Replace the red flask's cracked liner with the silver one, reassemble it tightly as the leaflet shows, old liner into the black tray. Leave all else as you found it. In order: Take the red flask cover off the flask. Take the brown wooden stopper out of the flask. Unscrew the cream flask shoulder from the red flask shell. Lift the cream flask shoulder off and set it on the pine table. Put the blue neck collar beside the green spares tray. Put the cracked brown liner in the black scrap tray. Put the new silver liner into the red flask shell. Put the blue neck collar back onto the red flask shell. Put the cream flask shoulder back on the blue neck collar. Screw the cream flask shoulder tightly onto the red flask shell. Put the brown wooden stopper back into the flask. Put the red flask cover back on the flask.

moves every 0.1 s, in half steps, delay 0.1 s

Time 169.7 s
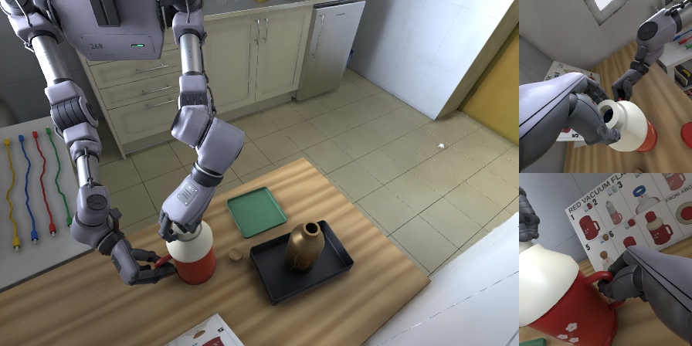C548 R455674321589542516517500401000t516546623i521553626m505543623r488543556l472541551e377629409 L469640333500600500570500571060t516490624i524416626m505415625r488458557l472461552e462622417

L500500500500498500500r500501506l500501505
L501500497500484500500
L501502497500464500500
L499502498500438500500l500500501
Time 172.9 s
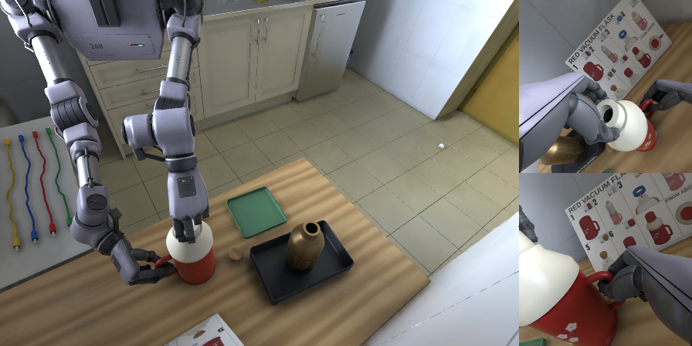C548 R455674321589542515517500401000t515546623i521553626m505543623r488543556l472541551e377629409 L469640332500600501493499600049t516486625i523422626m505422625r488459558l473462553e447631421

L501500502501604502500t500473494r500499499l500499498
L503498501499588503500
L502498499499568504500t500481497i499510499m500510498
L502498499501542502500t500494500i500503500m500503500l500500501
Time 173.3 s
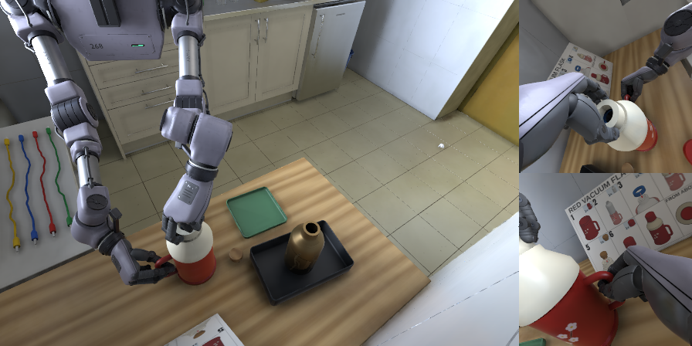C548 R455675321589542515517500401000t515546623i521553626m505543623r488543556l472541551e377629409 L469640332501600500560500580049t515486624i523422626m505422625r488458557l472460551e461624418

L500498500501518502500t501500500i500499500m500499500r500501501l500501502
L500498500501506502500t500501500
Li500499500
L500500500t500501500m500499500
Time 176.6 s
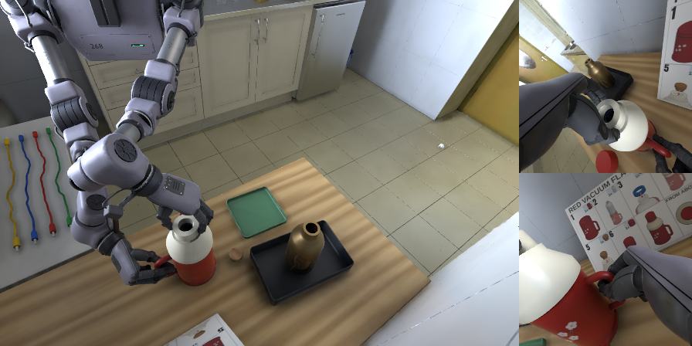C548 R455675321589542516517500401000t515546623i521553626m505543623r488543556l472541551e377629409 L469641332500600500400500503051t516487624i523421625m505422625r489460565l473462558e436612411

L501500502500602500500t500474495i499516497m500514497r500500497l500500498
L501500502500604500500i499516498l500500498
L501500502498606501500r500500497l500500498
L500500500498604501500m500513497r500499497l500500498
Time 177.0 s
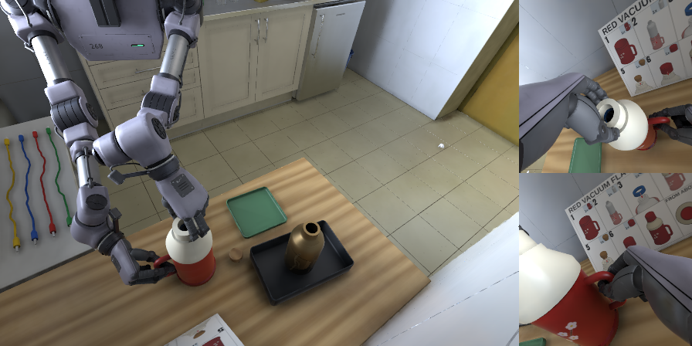C548 R455674321589542516517500401000t515546623i521553626m505543623r488543556l472541551e377629409 L469641332499600501429499571049t516486624i523421625m505423625r489460561l473462555e436628420

L500500500500604500500
Rt502517492i499487494m500495496r500501498l500501498 L500500500500606500500r500499498l500499498
Rt501508496i499492497m500499499 L501500502501606502500
Rt499499500i500496499m500502502 L501500502501602502500r500499498l500499498
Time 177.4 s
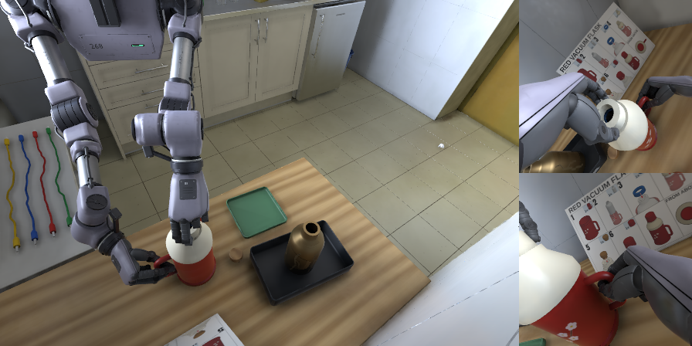C548 R455674321589542515517500401000t515546623i521553626m505543623r488543555l472541551e377629409 L469641332501600501500499600049t515486624i523421625m505422625r488459558l473462553e447631421

Rt499499499i500496499m500502501r500499502l500499501 L501498502501590502500
Rm500502501r500499504l501498503 L501498502501570502500t501481497i499512498m500510498l500499499
Rt499500499r500498505l501498504 L501498502501544502500t500493500i500504500m500503500r500500501l500500501
Ri500497499 L503498501501522502500t500501500i500499500m500499500r500501501
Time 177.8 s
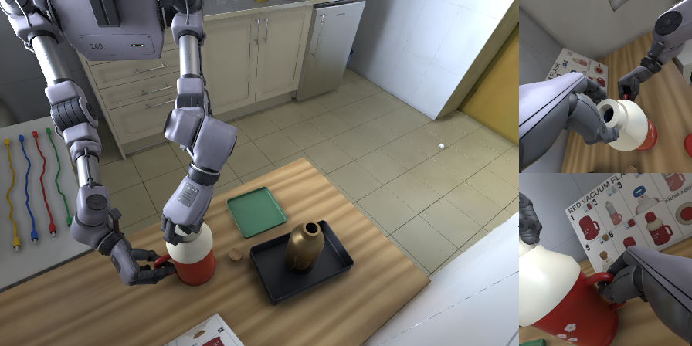C548 R455674321589542515517500401000t516544623i521553626m505544624r488543556l472541551e377629409 L469641332501600500560499580050t515486624i523421625m505422625r488458556l473461551e460624418

Rr500499502l500499502
Li500499500m500499500
Rm500502501r500500501l500499501 Lt500501500
Rt500500499 Lt500503500i500498500m500498500
Ri500498499m500506502r500500501 L500500500t500506500i501494500m500493500r500500503l500501502
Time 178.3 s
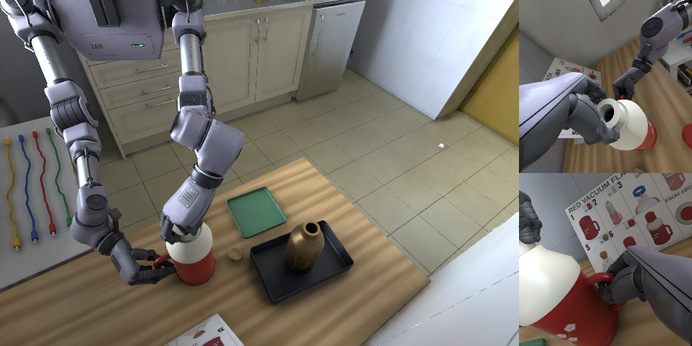C548 R455674321589542516517500401000t516544622i521553626m505544624r488541560l473539554e377629409 L469641332500600500568500573054t515488624i524418626m505420626r488459557l473461553e462622417

Lt500507500i501491500m500490500r500501505l500501504
Rm500506502 Lr500501506l500501505
Li500498500m500497500r500501505l500500504
L498500501500490500500r500500504l500500503
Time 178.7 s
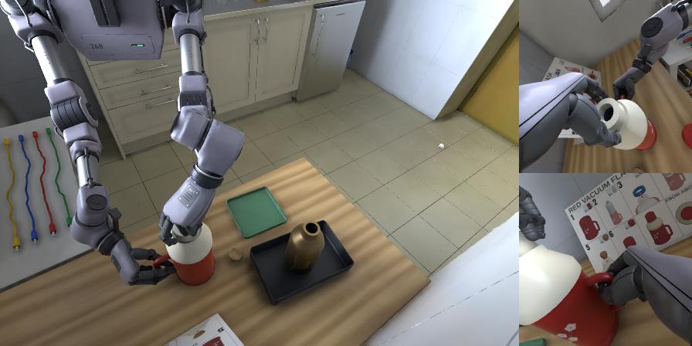C548 R455675321589542516517500401000t516543622i521553626m505548625r488541560l473538554e377629409 L469641332500600500568499574069t515495624i524410626m505411626r489460562l473462556e462622417

L498500501499474503500m500501500
L498502501501448502500
L498500501500422500500
L497500499499408498500
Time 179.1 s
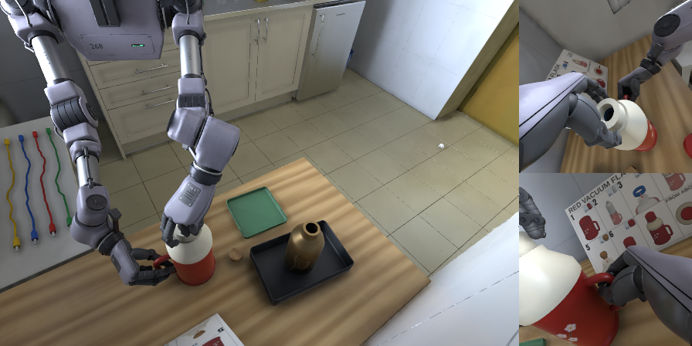C548 R456674321589542516517500401000t516543622i521553626m505550626r488541560l473538554e377629408 L469641332499600500551500586070t515496624i524411626m505411626r489460566l473462559e459626419

L497500499500406500500
L499500498500404500500
Rm500499500 L500500500501408497500
Rm500499499 L498500501501406497500
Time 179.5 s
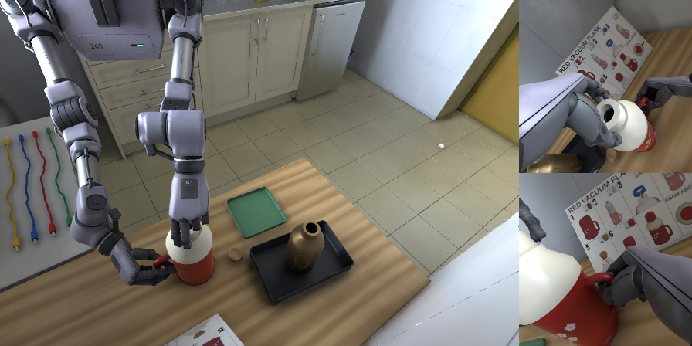C548 R455675321589542516517500401000t516543622i521553626m505550626r488541560l473538554e377629408 L469641332498600500475500597070t515496624i524411626m505411626r489460566l473462559e441632422

L497500499501406497500
L499500498501408497500
Ri500498499 L499498498501408497500
L499498498501404497500
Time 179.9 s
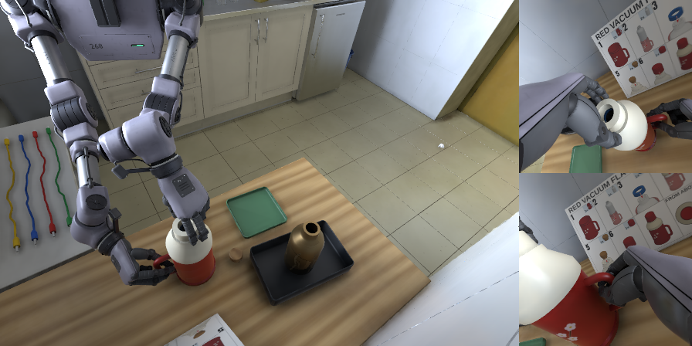C548 R455675321589542516517500401000t516543622i521553626m505549625r488541560l473538554e377629409 L469641332499600500424499565070t515496624i524411626m505411626r489460566l473462559e435627419

Rm500499500 L500498500499404498500i500499500
Ri500498500 L500498500499416498500t500496500i500503500m500504500
L500498500500432500500t500492500i499506500m500508500
L502500499500456500500t500489500i499510500m500510500
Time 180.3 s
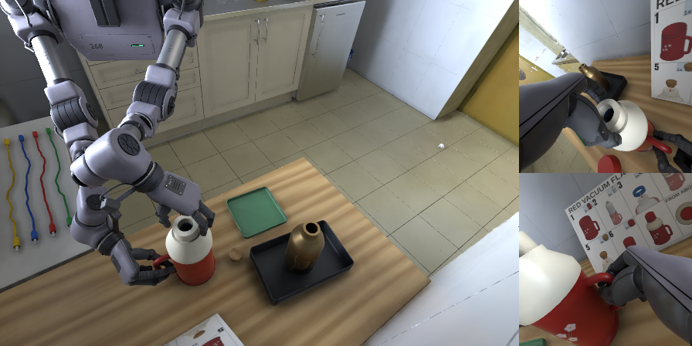C548 R455674321589542516517500401000t516543622i521553626m505549625r488541560l473538554e377629409 L469641332500600499400500502069t515495624i524411626m505411626r489460566l473462559e435612411

Rt501502500i500497499 L503500501t500490500i499510500m500506500
Rm500499499 Lt500497500i500504500m500505500
Lt500499500m500502500
L500500500t501482498i499509499m500510498r500500499l500500499
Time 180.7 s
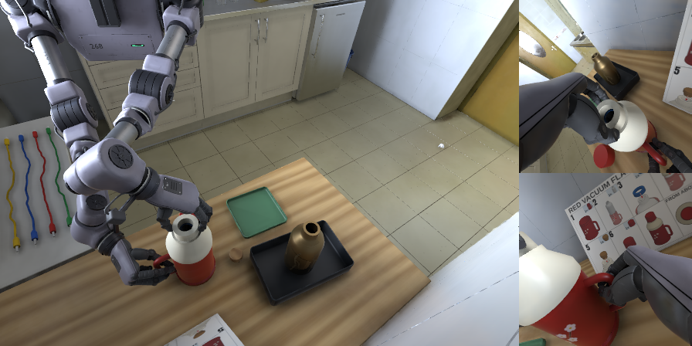C548 R455674321589542516517500401000t516542622i521552626m505549625r488541560l473538554e377629409 L469641332500600499401500483053t515488625i523420626m505420626r489460566l473462559e437603408

Lt502465492i499517497m500517495r500500497l500500497
Lt503456486i498522495m500521493
Lr500500497
Lt504456485i498524494m500524492r500500497l500500498
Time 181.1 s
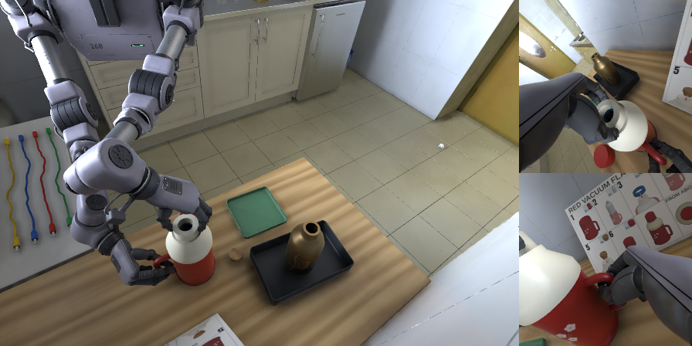C548 R455674321589542516517500401000t516543622i521553626m505549625r488541560l473538554e377629409 L469641332500600499401500483049t515485624i523422625m505421625r489460563l473462556e437603408

Ll500500498
L500502500r500500497l500500498
L500506500r500499497l500499498
L500506500500516500500
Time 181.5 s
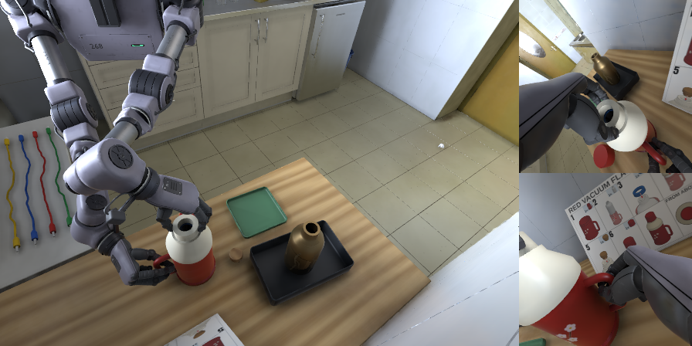C548 R455674321589542516517500401000t516543622i521553626m505549625r488541560l473538554e377629409 L469641331500600499401500483049t515486624i523422625m505422625r489460560l473462554e437603408

L501506502502540499500
L499506503500566500500i498523495r500499498l500499498
L501506502500586500500
L501506502500594500500
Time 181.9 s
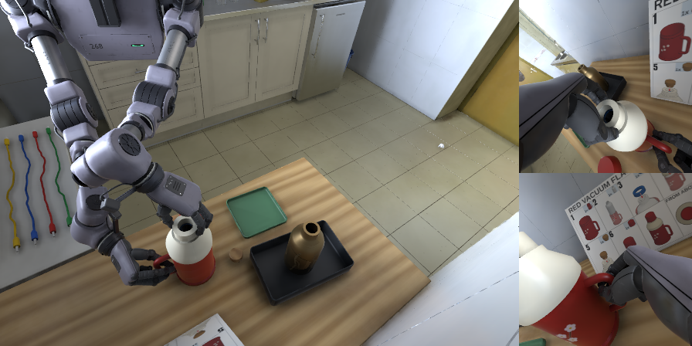C548 R455674321589542516517500401000t516543622i521553626m505549625r488541560l473538554e377629408 L469641331499600499404500527049t515486624i523422625m505422625r488458557l472461552e434619415

L501506502500596500500
L501506502500596500500
L501506502499594498500
Ri500498499 L501506502499594498500
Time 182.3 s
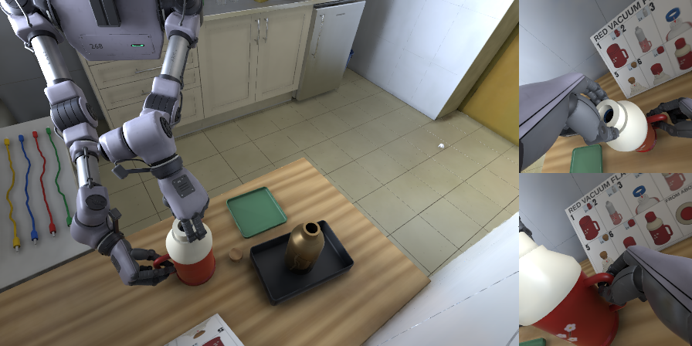C548 R455674321589542516517500401000t516543622i521553626m505549625r488541560l473538554e377629408 L469641331499600500438500579049t515486624i523422625m505422625r488458556l472461551e435628420

L501504502500594500500
L503504501500586500500
L503504501500572500500
L501504502501556502500
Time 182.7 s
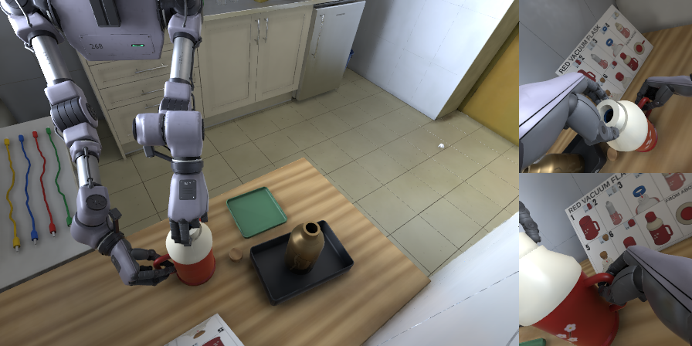C548 R455674321589542516517500401000t516543622i521553626m505549625r488541560l473538554e377629409 L469641332500600500498500600049t515486624i523422625m505422625r488458556l472461551e445632421

L499504503501544502500
L499504503498528501500
Ri500497499m500495499
hold
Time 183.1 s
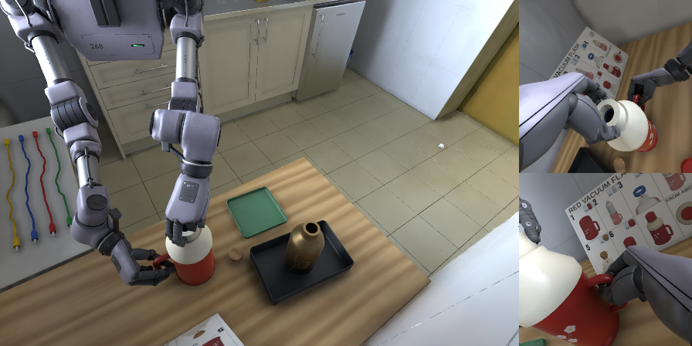C548 R456674321589542516517500401000t516543622i521553626m505549625r488541560l473538554e377629409 L469641332500600499524501597049t518485624i523422625m505422625r488458556l472461551e452631421

hold
Rm500497499 L499504503501524502500
L499504503500542500500t500456485r500499499l500499499
Rt501506498i500495499m500495498l500500501 L501504502500532500500
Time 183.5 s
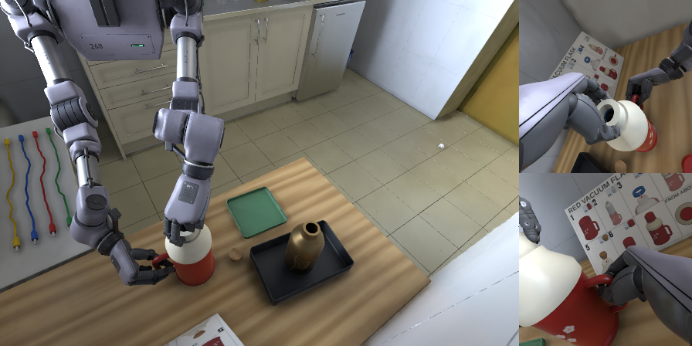C548 R455674321589542515517500401000t516542622i521553626m505547625r488541560l473538554e377630409 L469641332500600500538500593049t518485624i523421626m505422625r488458556l472461551e455629420

Rt502516493i499490496m500491495 L499504503
Rt503526488i499485494m500487492r500500498l500501499
Rt503522489i499487494m500489493r500501497l500501498
Rt501513495i499493497m500495497 L499504503500506500500t498457485
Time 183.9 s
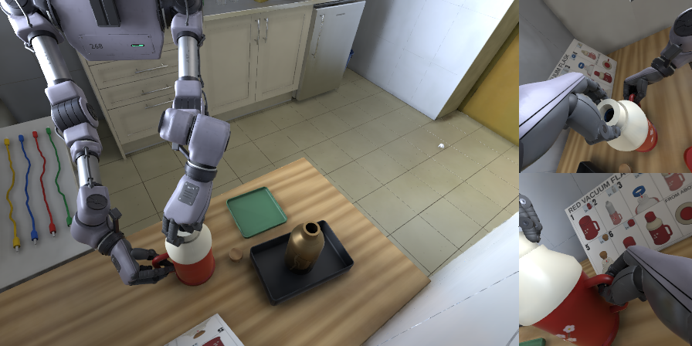C548 R455675321589542515517500401000t516544622i521552626m505543624r488542559l473539554e377630409 L469641332500600500542501591048t518485624i523421626m505422625r488457555l472460550e456628420

Rt500503498i500497499m500501500r500501497l500501498 L499504503500516500500
Rt500499500i500499500m500502501l500501498 L499504503502528499500
Rr500500499l500500499 L499504503502530499500
R502498499500498500500r500499502l500499501 L499504503501526502500
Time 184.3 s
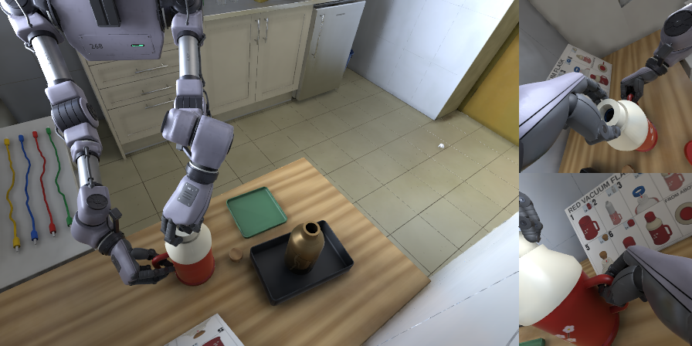C548 R455675321589542515517500401000t516542622i521553626m505545624r488542556l472540552e377630409 L468641331500600500554500584048t518485624i523421626m505422625r488457555l472460550e458626418

Rt500504498i500496499m500498499r500499504l500499502 L499504504501518502500t496457485
Rt501514493i499491496m500494496r500499503 L499504503500508500500t498467491i499518497m500518495
Rt503523488i499486493m500490493r500500501 L501502502500490500500t498488499i500506500m500506499
Rt502516493i499491496m500494496r500501497l500501498 L502500499500478500500t501500500i500499500m500500501
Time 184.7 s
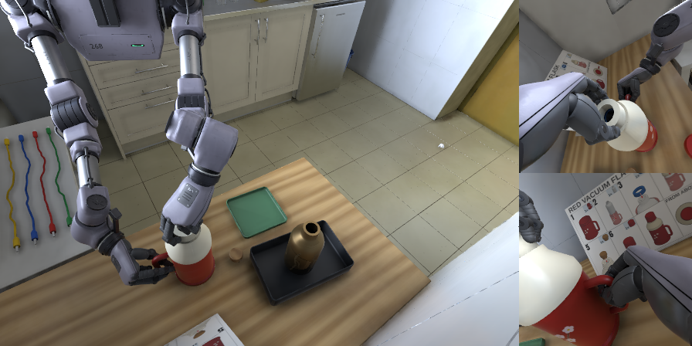C548 R455675321589542515517500401000t516543621i521551626m505543623r488541559l473539553e377629409 L468641331500600500557500582049t518485624i523421626m505422625r488457555l472460550e459625418

Rt500506498i500496499m500499500 L502500499500484500500t501501500m500500499
Rt499497500i500500501m500503502 Lm500500499
Rt499497500 Lt501500500i500499500m500500499
Rr500500501l500499501 Lt501502500i500498500m500498500
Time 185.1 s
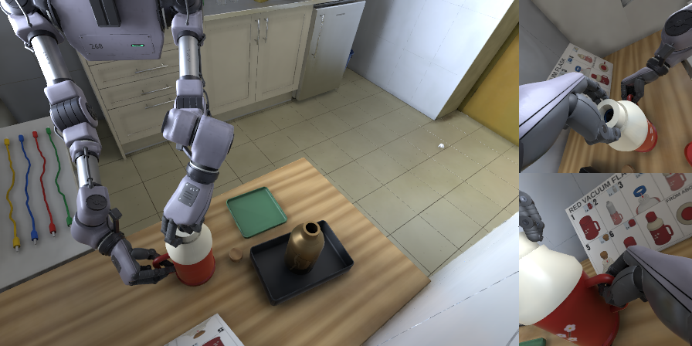C548 R456674321589542516517500402000t516543621i521553626m505544624r488542556l472540551e377629408 L469641331499600500548500588053t517488624i524419626m505419625r488457555l472460550e458627419

Ri500499500m500505501r500499502l500499502 L500498500t500507500i501494500m500494500r500501503l500501503
Rr500499503 Lt499509500i501491500m500490500r500501505l500501504
Rl500500502 Lt498509500i501490500m500490500r500501505l500501504
Rr500500502 L500500500t498506500i501492500m500492500r500501505l500501505
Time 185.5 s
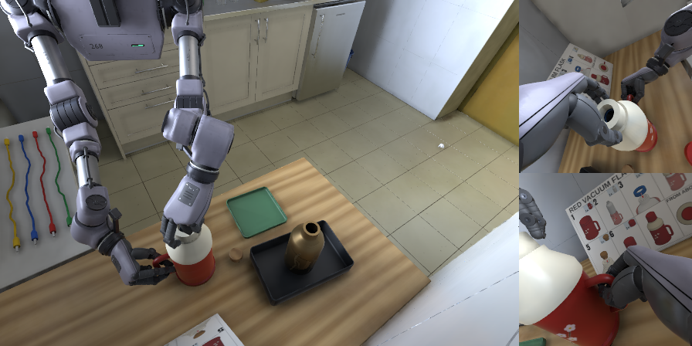C548 R456674321589542516518500402000t516542621i521553626m505548625r488541559l473539553e377629408 L469641331500600500549500587071t517496625i524410626m505410625r488458560l473461554e458627419

Rr500500501 Li500496500m500497500r500501505l500501504
Ri500499499 L500486500t499501500i500500499m500500499r500501505l500501504
L502462499i500502500m500501500
R500500500m500499500l500499500 L518456496
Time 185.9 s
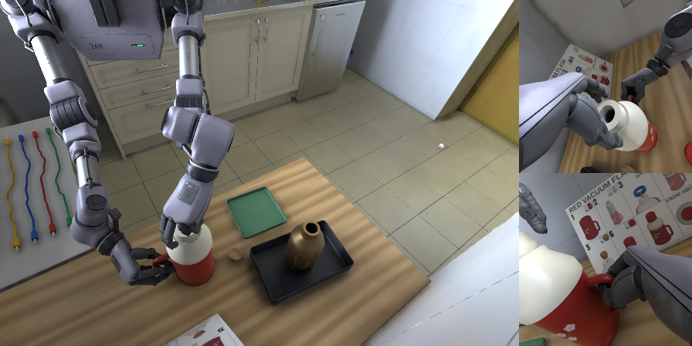C548 R455674321589542516517500402000t515541621i521551626m505549625r488541560l473539554e377629408 L469637332500600500549500587077t516499625i525407625m505407625r489460565l473462559e458625418

L544474494
Rt500502500 L569500493503498501500t500497500i500504500m500504500
Rm500499499 L585522490t500494500i499507500m500507500
L586544492t500490500i499510500m500510500
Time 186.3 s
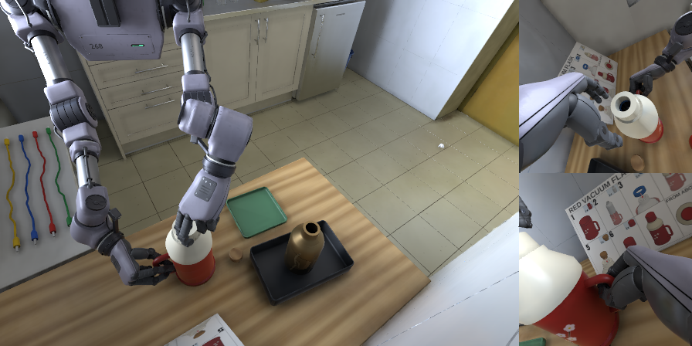C548 R455674321589542516517500402000t515540621i521550625m505548625r488541560l473538554e377629408 L479635330499600501548500588073t515498625i524410626m505409625r489460566l473462559e464621417

L579564498t500496500i500504500m500505500
Rm500498500 L561578508501498502500t500496500i500504500m500504500
Rm500499500 L539590517t500498500i500501500
L520598523t500484499i499508500m500508499r500500498l500500499
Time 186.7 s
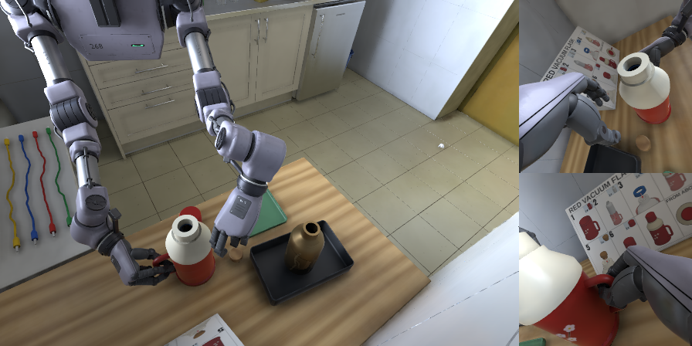C548 R455674321589542516517500402000t515540621i521550625m505548625r488541560l473538554e377629408 L495652331498600502547500588058t516490625i524417626m505417625r489460566l473462559e475621420

L508600525t499499500i500501500m500501500r500500501l500500501
L504598526t500492499i500504499m500504499r500501500l500501500
L503594524501500502500t500506500i500497499m500497500r500500501l500500501
L504578520i500498500
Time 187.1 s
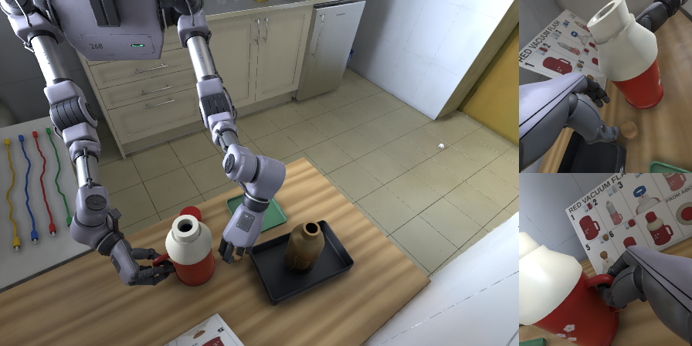C548 R455674321589542516518500402000t515541621i521550625m505548625r488541560l473538554e377629408 L496671336498600502547500588047t515483624i523421625m505421625r489460566l473463559e476629426

L505556515500498500500
L503532510
Rt501501499 L501516504
L501506502
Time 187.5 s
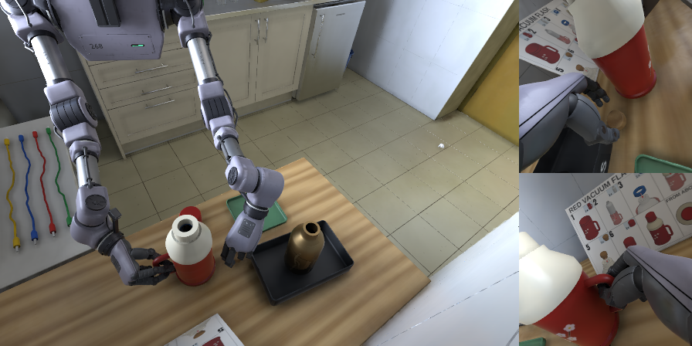C548 R455674321589542516518500402000t515541621i521550625m505548625r488541560l473538554e377629408 L497682339497600502547500589054t515488624i524419626m505419625r489460566l473462560e476634429

hold
Rm500496499 L500500500
Rt500501500m500500499
hold
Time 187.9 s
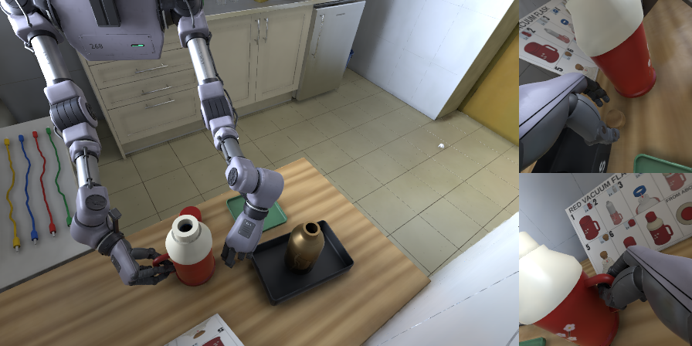C548 R455674321589542516518500402000t515540621i521550625m505547625r488541560l473538554e377629408 L497682339497600502546500589054t515488624i524419626m505419625r489460566l473462560e476634429

L500506500
L499520503
Rm500499500 L499528503t500496500i500503500m500503501
L501526502t500494500i500505500m500504501
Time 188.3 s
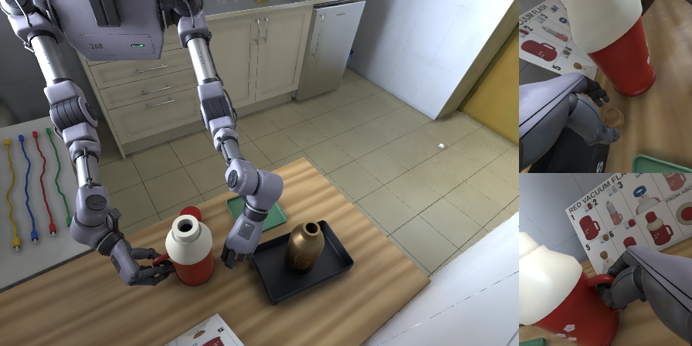C548 R455674321589542516518500402000t515540621i521550625m505548624r488541560l473538554e377629408 L497685339497600502546500589054t515488624i524419626m505419625r489460566l473462560e475634430

L500518500m500505500
L500510500t500496500i500505500m500505500
Rt501505498i500500499m500497498r500500501l500500501 L500504500t500497500i500502500m500503500
Rt501501500i500502501m500499500r500500499l500501500 Lt501486498i499508499m500507498r500500498l500500498
